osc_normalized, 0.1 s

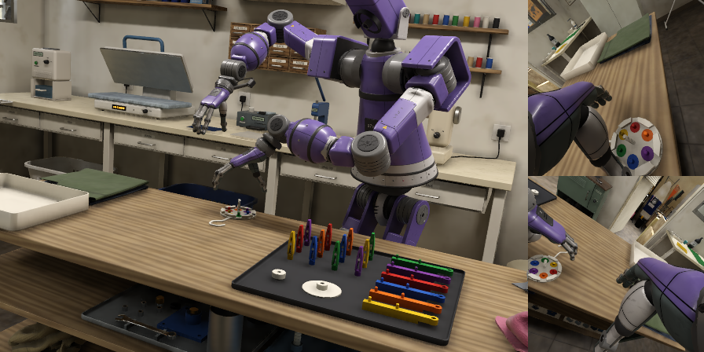R 370 -389 222, 0 0 -100, 95 30 0, 96, tips 15 -12 123, 21 106 124, 4 106 125, -13 107 122. L 415 -163 78, 1 0 -100, -82 57 -1, 96, tips 15 26 116, 21 -119 116, 4 -120 117, -13 -121 114. Base. Camera 1414 1124 489, -63 -75 -22, -77 63 9

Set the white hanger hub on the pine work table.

[0.000, 0.000, 0.000, 0.000, 0.000, 0.000, -1.00, 0.000, 0.000, 0.000, 0.000, 0.000, 0.000, 0.000, 0.000, 0.000, 0.000, 0.000, 0.000, 0.000, -0.002, -0.025, 0.001, -0.007, -0.005, -1.00, 0.000, 0.000, 0.000, 0.000, 0.000, 0.000, 0.000, 0.000, 0.000, 0.000, 0.000, 0.000, 0.000, 0.000, 0.000]
